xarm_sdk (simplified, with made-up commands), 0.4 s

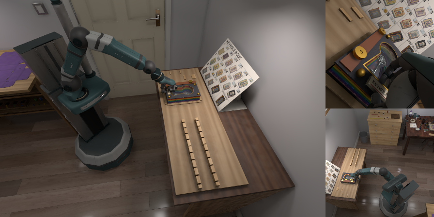R 549 369 64, 9 -8 -99, 70 71 1, 13, tips 17 25 107, 18 62 107, 7 44 66. Base. Camera 991 -230 811, -41 49 -77, 78 63 -2
arm.set_servo_cartesian([549.0, 368.8, 63.6, 179.7, 7.1, 135.5])
arm.set_gripper_position(112)
arm.move_thumb(17.0, 25.1, 106.9)
arm.move_index(18.3, 61.9, 107.3)
arm.move_middle(6.6, 43.5, 65.7)
base.move(0.0, 0.0, 0.0)

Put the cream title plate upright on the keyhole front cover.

arm.set_servo_cartesian([549.2, 367.5, 67.1, 179.7, 7.1, 135.5])
arm.set_gripper_position(156)
arm.move_thumb(16.3, 24.3, 106.7)
arm.move_index(16.6, 68.7, 107.7)
arm.move_middle(6.6, 43.4, 73.3)
